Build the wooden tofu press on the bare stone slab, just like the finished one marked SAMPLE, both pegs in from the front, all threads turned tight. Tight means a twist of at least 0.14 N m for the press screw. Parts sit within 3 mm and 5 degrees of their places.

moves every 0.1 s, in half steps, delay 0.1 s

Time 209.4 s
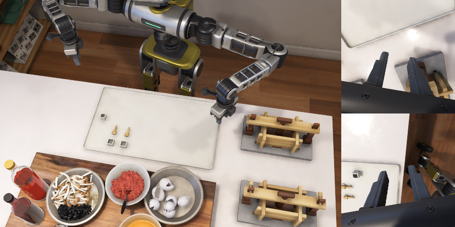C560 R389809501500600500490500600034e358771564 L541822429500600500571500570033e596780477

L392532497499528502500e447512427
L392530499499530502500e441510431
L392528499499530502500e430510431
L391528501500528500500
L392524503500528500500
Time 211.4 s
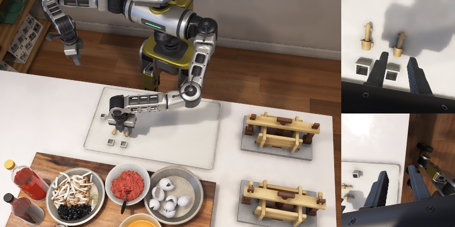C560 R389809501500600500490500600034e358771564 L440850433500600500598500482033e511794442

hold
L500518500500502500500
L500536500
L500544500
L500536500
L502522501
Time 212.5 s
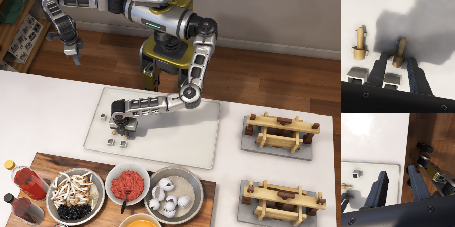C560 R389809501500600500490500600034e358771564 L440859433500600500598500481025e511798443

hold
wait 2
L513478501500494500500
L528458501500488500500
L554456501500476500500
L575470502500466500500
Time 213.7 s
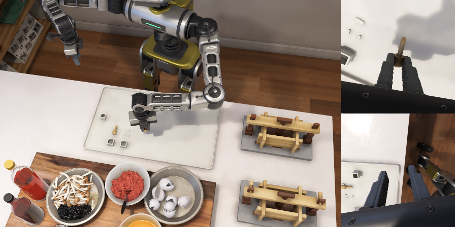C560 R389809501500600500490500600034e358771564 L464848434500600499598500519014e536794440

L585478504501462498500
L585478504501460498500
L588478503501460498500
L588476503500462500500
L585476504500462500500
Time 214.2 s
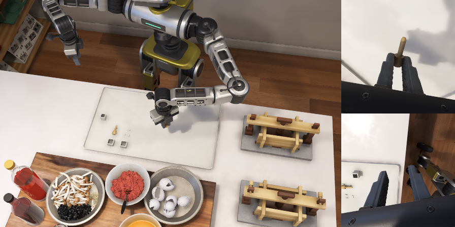C560 R389809501500600500490500600034e358771564 L487841435501600499585500552014e559791445

L585478504501462498500
L585478504501462498500
L587478505500460500500
L586478507500460500500
L586478509501462498500
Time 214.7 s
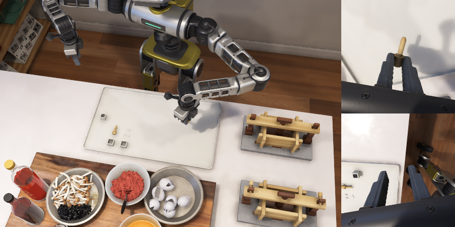C560 R389809501500600500490500600034e358771564 L510835436501600499561500579014e579786457

L585478510501462498500
L586478513501460498500
L586478513501460498500
L585480515501462498500
L585480515498462499500
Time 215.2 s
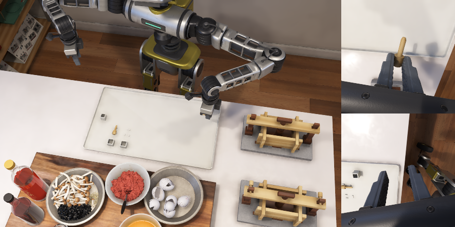C560 R389809501500600500490500600034e358771564 L533829439502600500529500596014e595781475

L586480518498462499500
L585480519501462498500e529490580
L585480519501460498500e521496577
L584480517501460498500e517496573
L584482517501462498500e511498566
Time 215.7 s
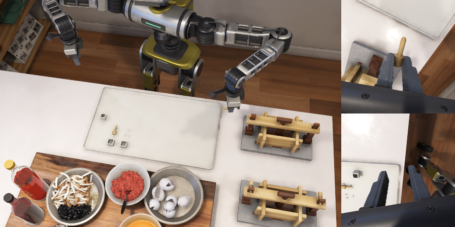C560 R389809501500600500490500600034e358771564 L556824444502600500494500600014e603777497

L586484513500462500500
L586488507500460500500
L586490502501460498500
L587492496501462498500
L589496490501462498500
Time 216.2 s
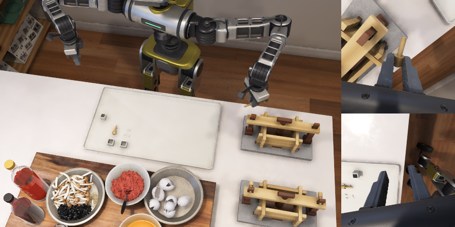C560 R389809502500600500490500600034e358771564 L579820447502600501458500591014e605776512

L589498486501462498500e501500509
L587500485501462498500e500500500
L588500483501460498500e500502489
L588500483501460498500
L588502483499462497500
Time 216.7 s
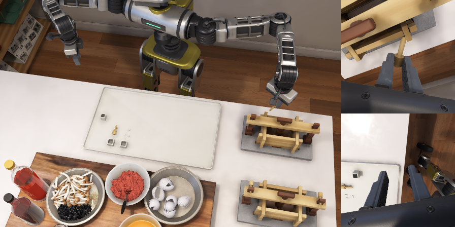C560 R389809501500600500490500600034e358771564 L602819443502600503429499570014e605775513

L586502483499462497500
L585504480499462497500
L584508477501462498500
L585512476501462498500
L579514473500462500500
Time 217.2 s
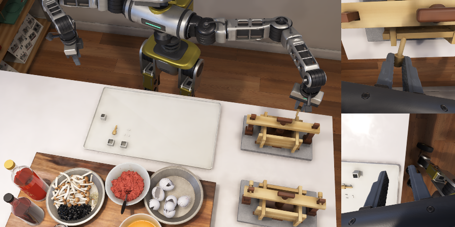C560 R389809501500600500490500600034e358771564 L625820439501600504409499541014e604774505

L561516470499472497500
L539518471499482497500
L517512481
hold
hold
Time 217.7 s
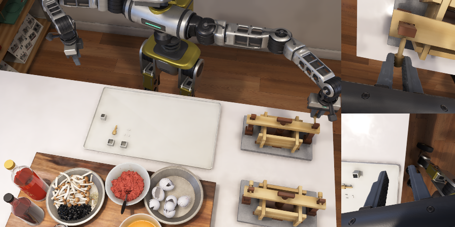C560 R389809501500600500490500600034e358771564 L639824432500600504402500520014e602776492

L500500500500498500500
hold
hold
L500496496505500498509
L499496491512500497500
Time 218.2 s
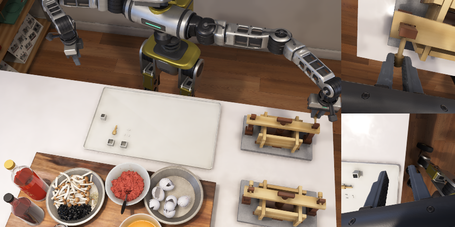C560 R389809501500600500490500600034e358771564 L639824432501600504402500519014e602776492

L497498486512502497509
L496500483510502498509
L496500483505500498509
L496502483
L498502484500500500509
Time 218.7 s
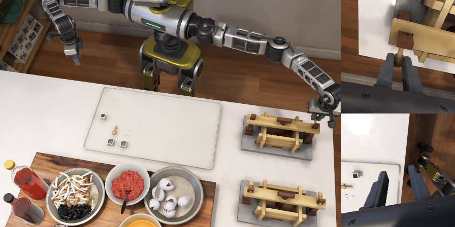C560 R389809501500600500490500600034e358771564 L639824429503599512402500519015e598778482

L497502486
L498502490
hold
hold
hold
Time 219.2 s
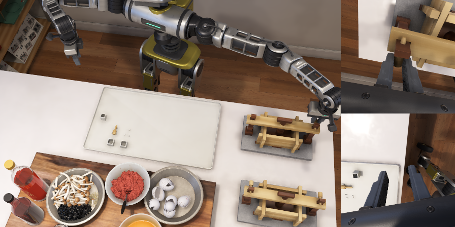C560 R389809501500600500490500600034e358771564 L638824426503599512402500519015e597779479

L500502500
hold
L500500500500500500515
L500500500
hold
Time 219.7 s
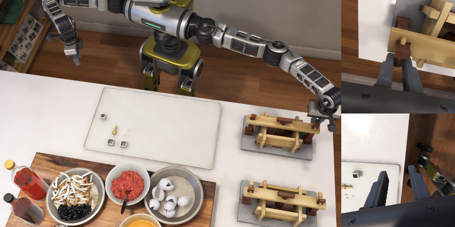C560 R389809501500600500490500600034e358771564 L638824426503599512402500519029e597779479

hold
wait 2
L499482523500502500500
L492468544500508500503
L466472553500518500500e532482592
L437488545499528502500e527488588
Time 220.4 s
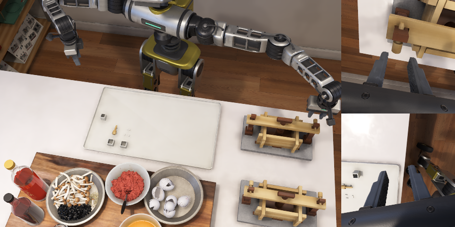C560 R389809501500600500490500600034e358771564 L637820432504599512403501523033e600776486

L421498538499534502500e520492580
L413500534499538502500e511482570
L409500530499540502500e506480557
L405498524499540502500
L403498519498538504500
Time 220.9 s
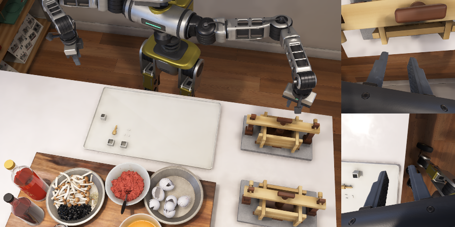C560 R389809501500600500490500600034e358771564 L615819441507599509416501554033e604772506

L403500517500538504500
L404500515498540504500
L402500514499540502500e501506507
L403500513499540502500e501508494
L403502508501540503500e502512481
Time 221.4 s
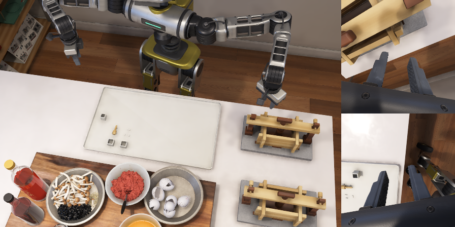C560 R389809502500600500490500600034e358771564 L592819445508599506437501578033e604772512

L403508502500540504500
L406512496498540504500
L406514490499540502500
L406518486501538503500
L406520481501538503500
